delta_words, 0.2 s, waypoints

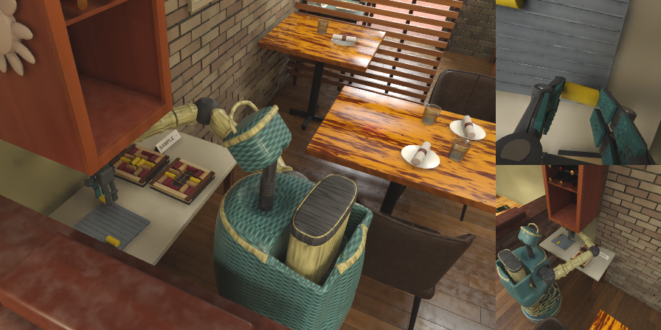R -496 1111 1116, -1 100 0, -81 0 59, 48. Base. Camera 1202, 3 64 77, 100 -5 0

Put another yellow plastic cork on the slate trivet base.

R right 90 away 60 cw 27 close 9 B500500500
